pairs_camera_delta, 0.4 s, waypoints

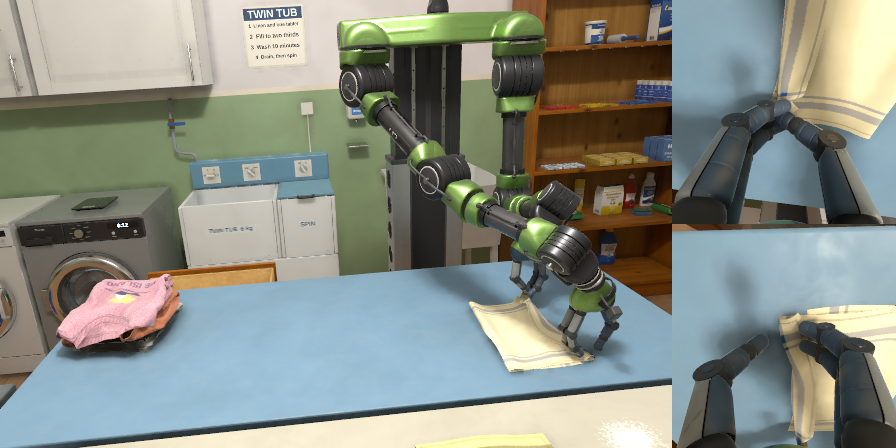R 530 256 1010, 7 95 29, -99 11 -13, 33, tips 0 -26 145, 12 24 147, -12 24 147. L 482 166 1204, 9 95 31, -98 14 -14, 0, tips 0 -1 143, 12 -1 146, -12 -1 146. Base. Camera 1458, -6 -95 -31

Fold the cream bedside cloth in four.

R: position x=+0 y=+3 z=+1 rotation rx=+0.5 ry=-0.8 rz=+2.4 grip=-1 thumb thumb_x=+0 thumb_y=-1 thumb_z=+0 index index_x=+0 index_y=+1 index_z=+0 middle middle_x=+0 middle_y=+0 middle_z=+0 | L: position x=+0 y=+0 z=+0 rotation rx=-0.1 ry=-0.4 rz=-0.3 grip=+1 thumb thumb_x=+0 thumb_y=-23 thumb_z=-16 index index_x=+0 index_y=+18 index_z=-10 middle middle_x=+0 middle_y=+20 middle_z=-12 | base forward=+0 left=+0 turn_left=+0.0
